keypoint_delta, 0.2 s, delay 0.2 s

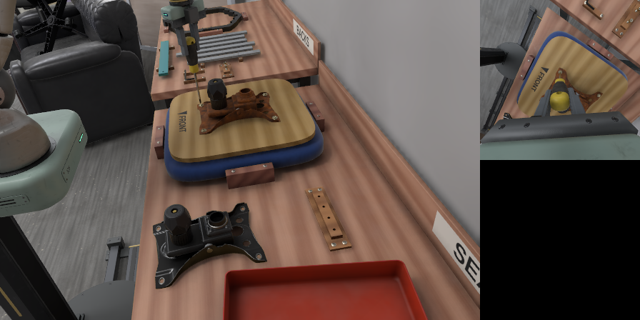R -181 359 1063, 0 100 0, 72 0 69, 31. Base. Camera 624, -7 58 81, 99 11 0

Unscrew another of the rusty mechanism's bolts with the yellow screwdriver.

R498500500497500544505499457 B500500500
